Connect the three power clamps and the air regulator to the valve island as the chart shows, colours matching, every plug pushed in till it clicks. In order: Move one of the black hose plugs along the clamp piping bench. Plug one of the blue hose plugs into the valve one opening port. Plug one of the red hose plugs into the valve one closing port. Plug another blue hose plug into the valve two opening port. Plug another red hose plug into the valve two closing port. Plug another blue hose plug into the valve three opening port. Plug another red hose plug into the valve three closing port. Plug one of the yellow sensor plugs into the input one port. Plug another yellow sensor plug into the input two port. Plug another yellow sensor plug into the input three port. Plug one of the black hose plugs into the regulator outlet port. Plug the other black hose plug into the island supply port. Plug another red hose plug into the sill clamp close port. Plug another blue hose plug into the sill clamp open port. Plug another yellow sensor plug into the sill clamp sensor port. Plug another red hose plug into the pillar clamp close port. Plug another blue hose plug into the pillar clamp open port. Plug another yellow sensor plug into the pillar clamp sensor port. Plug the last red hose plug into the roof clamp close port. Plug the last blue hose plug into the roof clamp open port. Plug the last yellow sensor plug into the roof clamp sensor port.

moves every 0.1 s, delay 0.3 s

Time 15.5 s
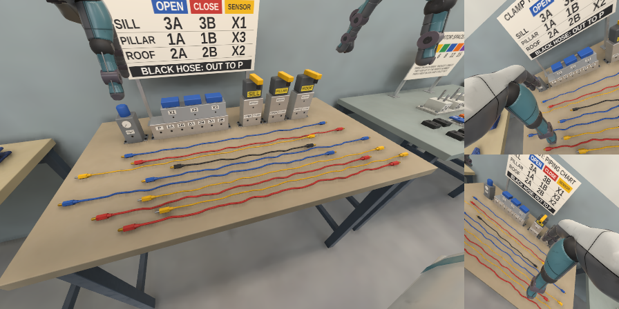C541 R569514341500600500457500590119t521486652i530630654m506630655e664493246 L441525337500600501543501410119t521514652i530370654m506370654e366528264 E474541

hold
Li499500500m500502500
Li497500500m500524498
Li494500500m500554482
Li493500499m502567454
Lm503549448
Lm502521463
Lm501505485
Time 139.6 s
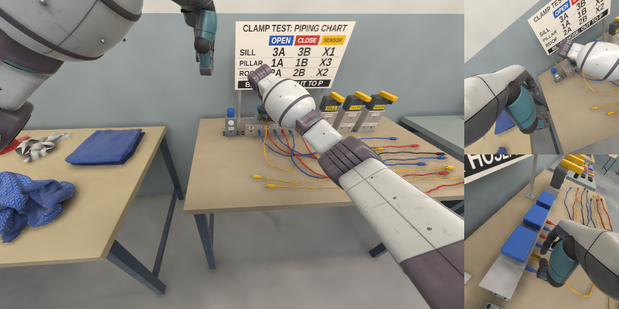C540 R544605440479596520598520509003t521541633i528574636m509556579e577576328 L484526357500600500507500400013t524466633i526419635m508445593e389532313 E496540

R502506457503481499500t501501500m500500506
R501508459503481499500t501501500m500499506
R501508460503481499500e540513471
R501509462503481499500e540509470
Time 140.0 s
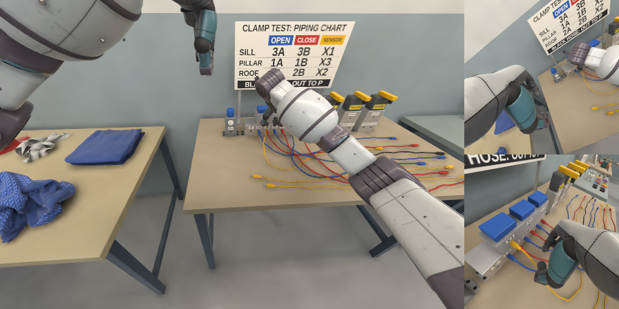C540 R546603422476595520593516532014t523534633i526582635m509555588e597585318 L484526357500600500507500400013t524466633i526419635m508445593e389532313 E496540

R501509463503481500500
R501510464502481500500
R501509464503481499500
R500509464503481499500
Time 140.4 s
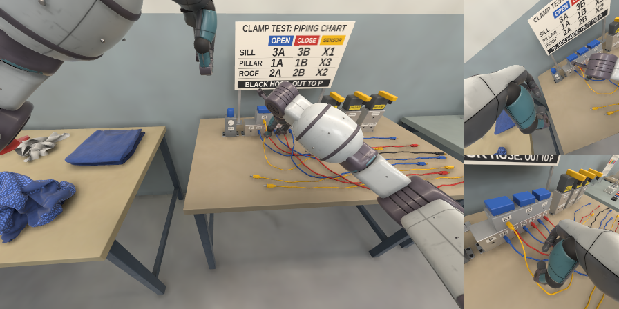C540 R546607406474595519582511556013t524534634i526582635m509554593e614591306 L484526357500600501507500400013t524466633i526419635m508445593e389532314 E496540

R500510463503481499500e535498467
R500510463504481500500e535495466
R498512462504481500500e533495465
R494515461503481499500e529497466
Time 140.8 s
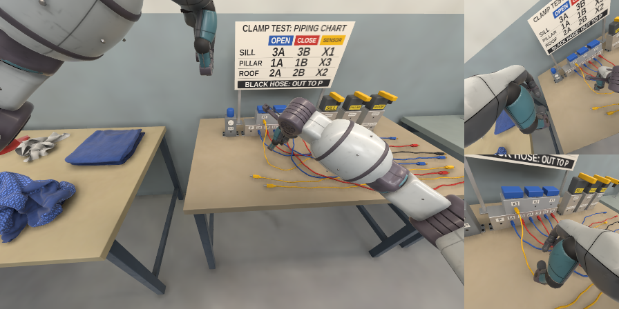C540 R546610391471594516564507576013t524534634i526582635m509554593e628594294 L484526357500600500507500400013t524466633i526419635m508445593e389532313 E496540

R490517462503481499500e524497468
R483521468503483500500e516501476
R478524477503485500500e507506485
R477522488502490500500e498510495
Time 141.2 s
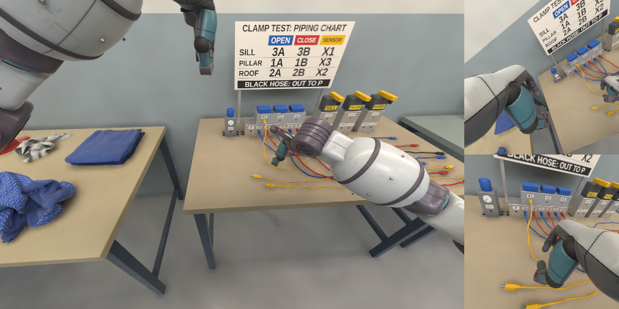C540 R544615375469594514542500591013t524534634i526582635m509554593e641592280 L484526357500600501507500400013t524466633i526419635m508445593e389532314 E496540

R481516497501494500500
R489509500
hold
hold
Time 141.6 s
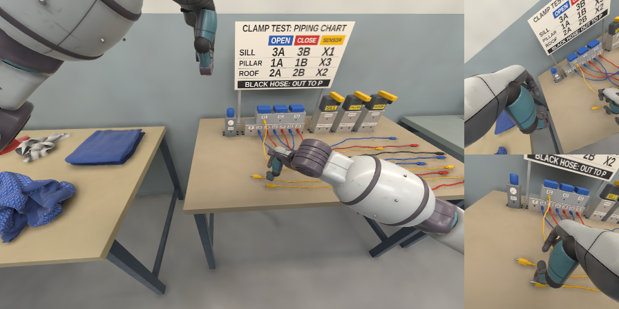C540 R536624367468594512525496597013t524534634i526582635m509554593e644594274 L484526357500600501507501400013t524466633i526419635m508445593e389532314 E496540

hold
hold
hold
R492503501500499500500
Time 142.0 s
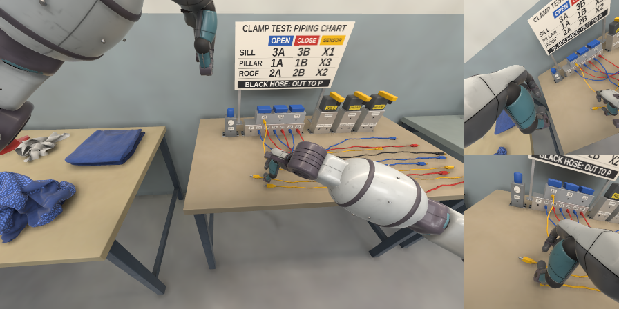C540 R534625367468594511524496597013t524534634i526582635m509554593e642596274 L484526357500600501507500400013t524466633i526419635m508445593e389532314 E496540

R484507501500498500500
R482513501500497500500
R485518501
R491519501500498501500
R495515500
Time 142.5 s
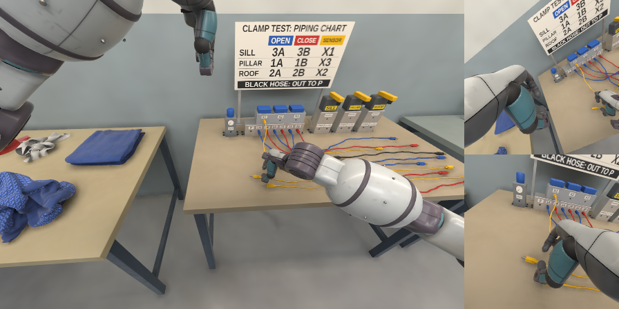C540 R531627367467594511522497597013t524534634i526582635m509554593e640597276 L484526357500600501507501400013t524466633i526419635m508445593e389532314 E496540

R499507500
hold
hold
R501502500
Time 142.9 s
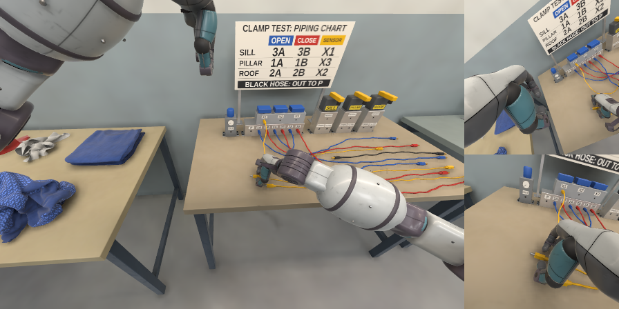C540 R526633368467594510519497598013t524534634i526582635m509554593e638602276 L484526357500600500507500400013t524466633i526419635m508445593e389532313 E496540

R501503500
hold
hold
Rt499500500
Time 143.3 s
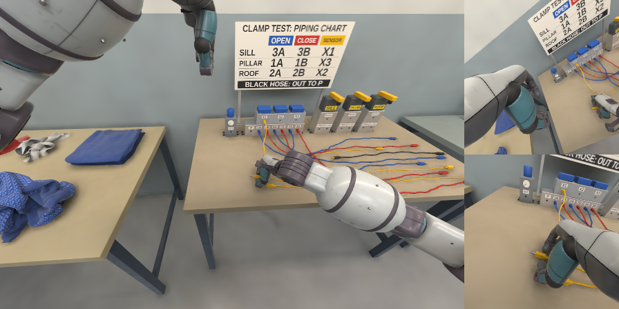C540 R526634368466594510520497598013t525534633i526582635m509554593e638602275 L484526357500600501507500400013t524466633i526419635m508445593e389532314 E496540

hold
Rt499501500i500498500
R500502501t499504500i501495500
hold
Ri500495500
Ri500495500
Rt499502501i500495500
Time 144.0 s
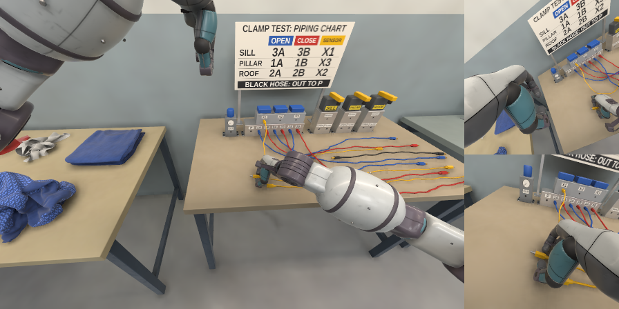C540 R526634368466594510520497598009t525536633i526579635m509554593e638602276 L484526357500600501507501400013t524466633i526419635m508445593e389532314 E496540

Ri501495500
Rt500503501i501495500
Rt500504500i501495500
Rt500501499i500499499
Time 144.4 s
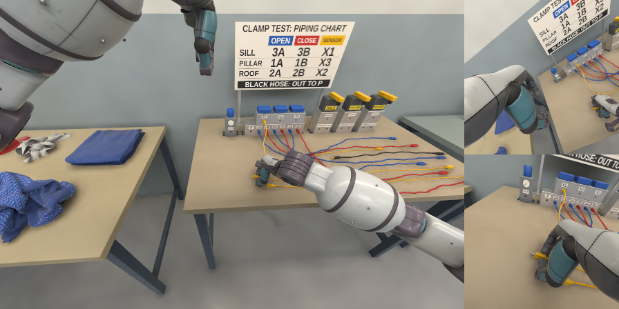C540 R526634368466594510520497598004t525539633i527573636m509554593e637602276 L484526357500600501507501400013t524466633i526419635m508445593e389532314 E496540

R500501500t500502498i500498497m500500497
R500492501500501500500m500500496e500495505
R501480502499503500500t500504499i501495498
R502467507498508500500m500500496
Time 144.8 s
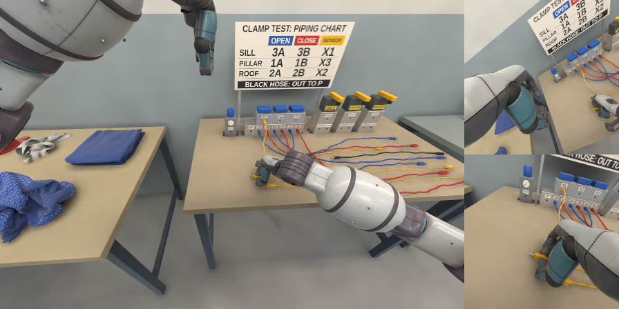C540 R526634368466594510520497598002t525540633i527571636m509554593e637602276 L484526357500600501507501400013t524466633i526419635m508445593e389532314 E496540

R503459513498513501500t500504499m500500496
R505459520497517501500t500505499i501496499m500500496e482493528
R507464527496518501500t500506498i501495498m500500496
R509471532496519501500t500506498i501494497m500500496
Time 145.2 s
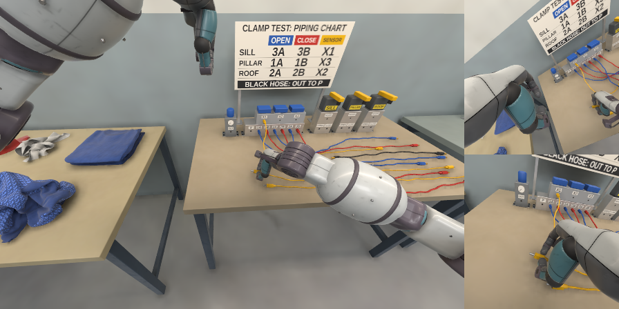C540 R527625370467594511527498596001t525541633i527569635m509554588e636600279 L484526357500600500507500400013t524466633i526419635m508445593e389531314 E496540

R510478534496519501500t500506498i501492496
R512483534496520501500t500507498m500501497
R512487534496520501500t500508497e476494525
R514490534496520501500i502491495m500501498e477493524
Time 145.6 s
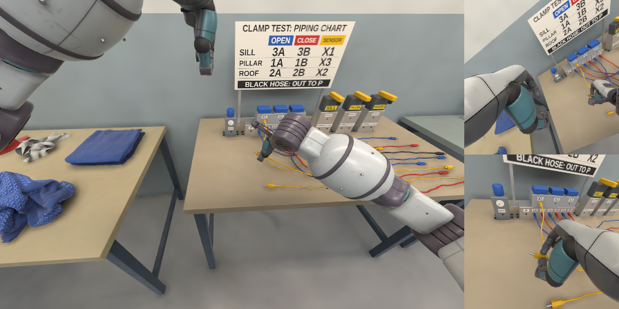C540 R531611381468593515551504586000t525542633i528570636m509554582e629598290 L484526357500600500507500400013t524466633i526419635m508445593e389531314 E496540

R515492535497520501500e478493522
R517494534497519501500
R520494532497519501500
R524495530496520501500
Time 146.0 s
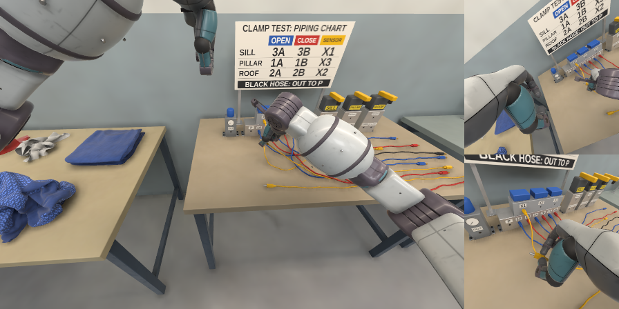C540 R537606395470594518572511568000t525542633i528570636m509555580e619596300 L484526357500600501507501400013t524466633i526419635m508445593e389531314 E496540

R527497528496520500500
R531498525497520500500
R535500523497520501500e493490509
R538504524497519501500
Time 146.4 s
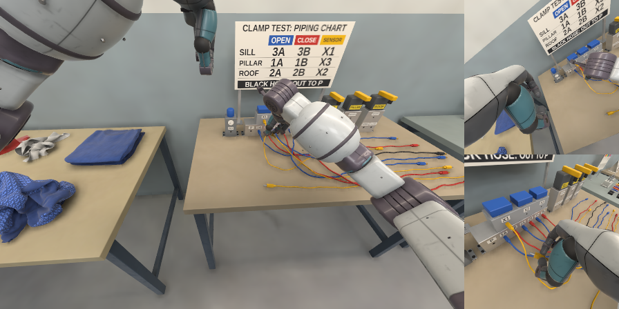C540 R545604408472594520588516545000t525542633i528570636m509555580e611593307 L484526357500600501507501400013t524466633i526419635m508445593e389531314 E496540

R537509527497518501500
R527514531497516500500
R516516533498512500500
R505513530
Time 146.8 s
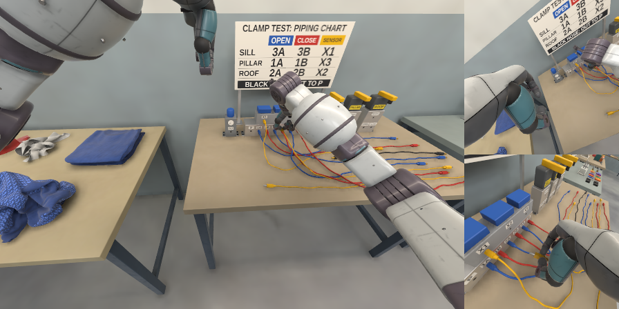C540 R560605418476595522596519519000t525542633i528570636m509555580e607590312 L484526357500600501507501400013t524466633i526419635m508445593e389531314 E496540

R501508522501502499500
R500502512
R499500504
Rt501506498i501492495m500500499
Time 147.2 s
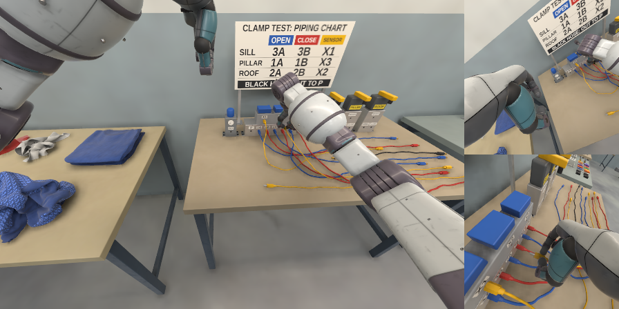C540 R566610430479595522598521505000t525542633i528570636m509555580e599586317 L484526357500600500507500400013t524466633i526419635m508445593e389531313 E496540

Rt500503499i500494497
Ri500495497
Rm500500501
hold
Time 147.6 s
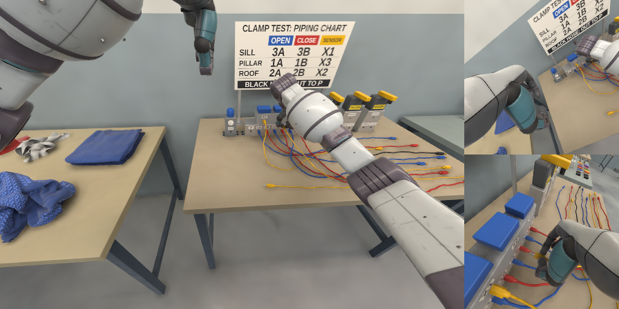C540 R566611433479595523598520505000t525542633i528570636m509555579e596586319 L484526357500600501507501400013t524466633i526419635m508445593e389531314 E496540

hold
R501499506499499500500e498493504
R501498512499498501500e495489507
R499497518499499501500m500500501
R498499519i501494496m499500500
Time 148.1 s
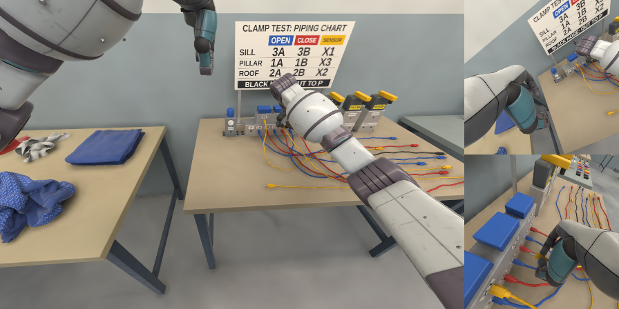C540 R566611433479595523598520505000t524542633i527570636m509555580e597586318 L484526357500600500507500400013t524466633i526419635m508445593e389531314 E496540

R498500516t501505498i502493495m500500499
R499500512t501506498i502492495
R499499509
R499500508t500504499i501494497
